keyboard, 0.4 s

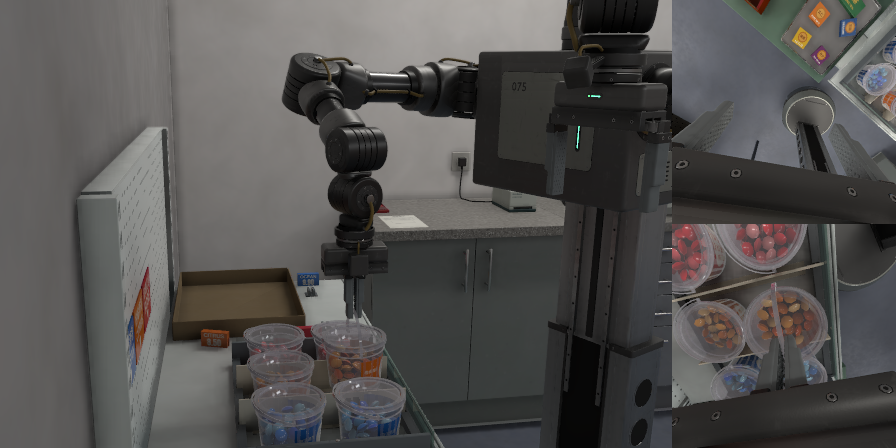R 35 428 1178, 0 100 0, 99 0 17, 4. L 297 140 776, 0 100 0, -57 0 82, 110. Base. Camera 610, 0 22 97, 100 -1 0

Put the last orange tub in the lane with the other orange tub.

R> f33 x4
